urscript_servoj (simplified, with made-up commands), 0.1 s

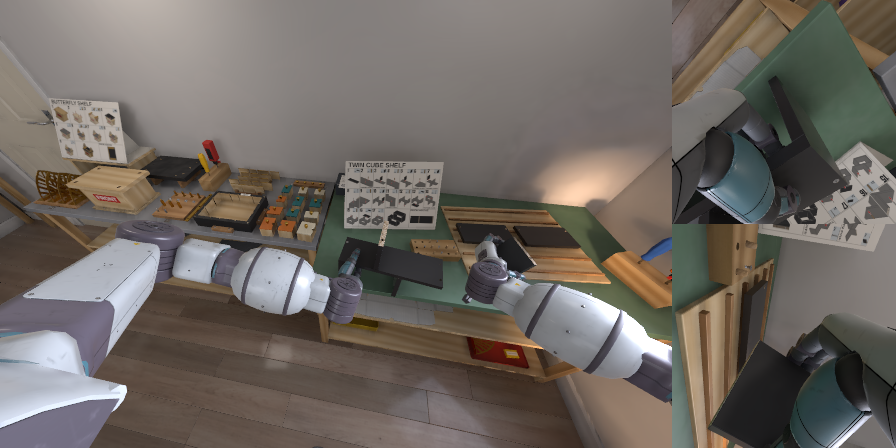R joints 47 59 -68 106 -20 -78 30, 670 -480 135, 27 -89 -36, 96 26 6, 104, tips 22 -3 154, 30 121 155, 6 121 155. L joints 70 36 -104 119 -4 -74 -84, 605 23 125, 98 -18 0, 0 0 100, 10, tips 22 -40 153, 30 -71 154, 5 -71 153. Torso joints 553. Base. Camera 130 14 755, 70 12 -71, 17 -99 0
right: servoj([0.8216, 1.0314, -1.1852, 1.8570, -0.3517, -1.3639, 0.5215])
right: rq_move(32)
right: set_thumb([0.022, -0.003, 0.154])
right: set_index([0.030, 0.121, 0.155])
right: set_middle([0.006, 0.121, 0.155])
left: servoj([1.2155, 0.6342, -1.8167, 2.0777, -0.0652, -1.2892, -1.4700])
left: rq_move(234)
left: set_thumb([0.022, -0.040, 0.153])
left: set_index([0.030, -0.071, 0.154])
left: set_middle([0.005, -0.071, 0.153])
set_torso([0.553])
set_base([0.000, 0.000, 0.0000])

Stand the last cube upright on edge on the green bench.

right: servoj([0.7716, 1.0345, -1.2401, 1.8887, -0.5199, -1.4572, 0.4857])
right: rq_move(64)
right: set_thumb([0.023, 0.040, 0.154])
right: set_index([0.030, 0.092, 0.157])
right: set_middle([0.006, 0.105, 0.155])
left: servoj([1.2149, 0.6337, -1.8165, 2.0773, -0.0662, -1.2888, -1.4691])
left: rq_move(255)
left: set_thumb([0.023, -0.056, 0.148])
left: set_index([0.029, -0.063, 0.152])
left: set_middle([0.006, -0.066, 0.151])
